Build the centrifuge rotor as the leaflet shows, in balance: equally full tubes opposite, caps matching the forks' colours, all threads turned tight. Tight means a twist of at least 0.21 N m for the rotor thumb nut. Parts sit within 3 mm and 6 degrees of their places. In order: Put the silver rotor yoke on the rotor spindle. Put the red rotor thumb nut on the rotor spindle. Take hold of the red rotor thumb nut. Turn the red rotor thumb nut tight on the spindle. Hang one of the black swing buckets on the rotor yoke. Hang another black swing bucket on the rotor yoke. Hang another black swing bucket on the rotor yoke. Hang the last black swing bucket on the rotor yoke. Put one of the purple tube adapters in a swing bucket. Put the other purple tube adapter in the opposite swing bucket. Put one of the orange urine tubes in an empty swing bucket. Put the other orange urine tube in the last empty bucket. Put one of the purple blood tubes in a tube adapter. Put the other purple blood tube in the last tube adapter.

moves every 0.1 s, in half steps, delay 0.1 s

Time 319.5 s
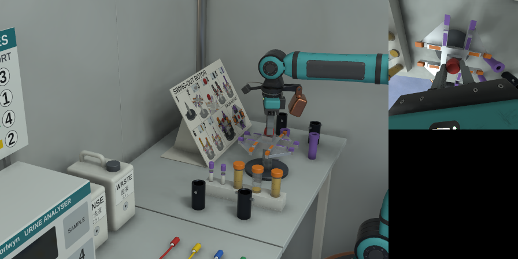C523 R567684677500600500508500600031

R502498498
hold
R502498498500474500511
R502498498500430500500
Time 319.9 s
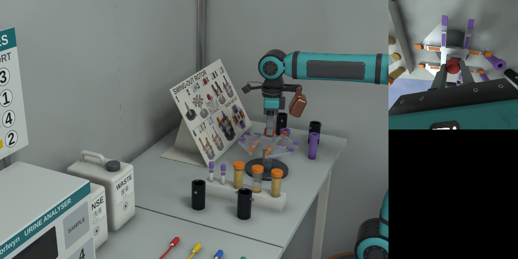C523 R567684677500600500512500599031

R502498498500388500500
R502498498500362500500
R502498498502354500500
R501498498502352501500
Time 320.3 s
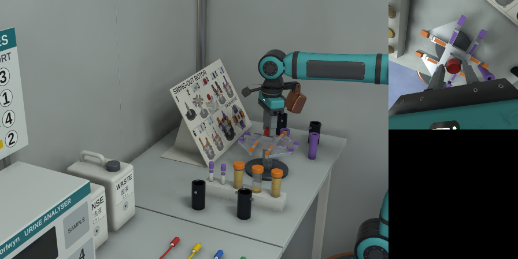C523 R567684677501600500465500593042

R501498498502350501500
R501498499500350500500
R503498501500350500500
R503498501500350500500
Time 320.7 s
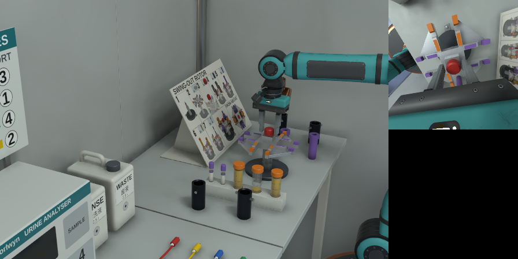C523 R567684676500600501412500547042

R502498500500350500500
R502498500500350500500
R500498498500350500500
R501498498499352502500
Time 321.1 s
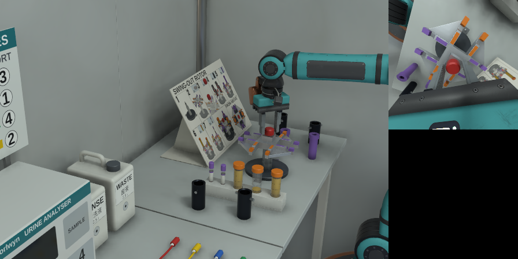C523 R567684677500600500406500466042

R501498498499352502500
R503498500500352500500
R503498501500350500500
R502498499500350500500
